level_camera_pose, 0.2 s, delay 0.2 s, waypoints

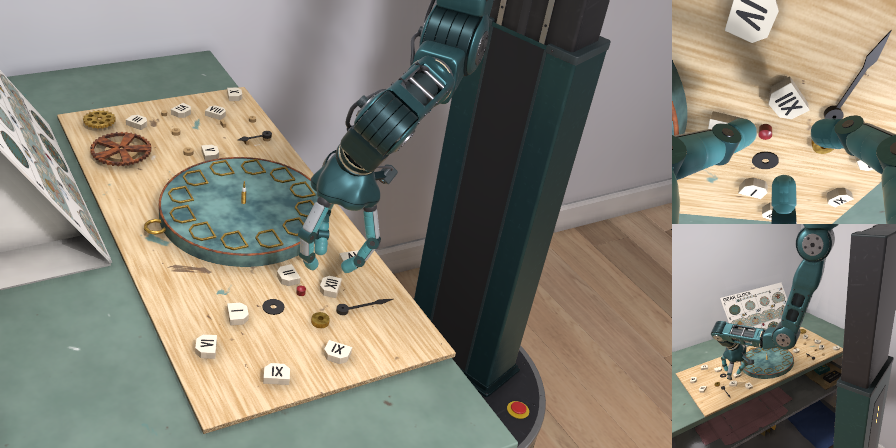R 61 817 1017, -15 96 -23, 28 -18 -94, 44, tips 0 -31 152, 26 15 152, -26 15 152. Base. Camera 889, 5 60 80, 100 -9 0
R515704504485596477528482406044t500500500i500500500m500500500 B500500500

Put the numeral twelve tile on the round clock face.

R517709504493599489529491405044i500500501m500500501
